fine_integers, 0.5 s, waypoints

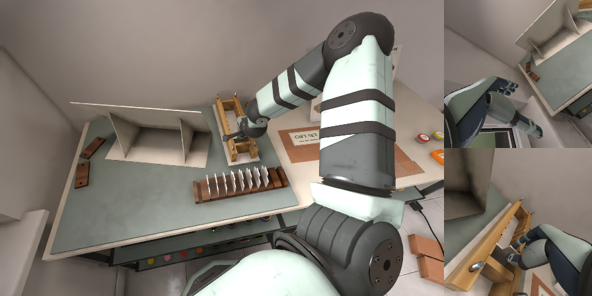R 497 -353 108, 8 -6 -99, 90 -43 10, 6, tips 13 26 104, 13 53 105, 5 36 62, -8 34 55. L 390 342 351, -1 0 -100, -97 25 1, 81, tips 13 10 103, 18 -89 104, 3 -89 105, -11 -90 102. Base. Head -31 53. Camera 117 -39 673, 51 -31 -80, -51 -86 0
49706,-35338,10782,25801,16232,585,582,1295,2621,10441,1340,5282,10542,550,3645,6154,-818,3352,5507,39043,34176,35097,19271,-24764,-131,8060,1260,1028,10332,1775,-8899,10427,337,-8948,10526,-1056,-9013,10209,0,0,0,-5404,9289

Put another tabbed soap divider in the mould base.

46996,-35154,12887,27642,12922,386,601,1305,2518,10392,1344,5293,10506,549,3648,6211,-816,3357,5485,39033,34213,35088,19267,-24760,-122,8060,1259,1028,10332,1776,-8899,10427,337,-8948,10526,-1057,-9014,10208,-21,-7,7,-5417,9284
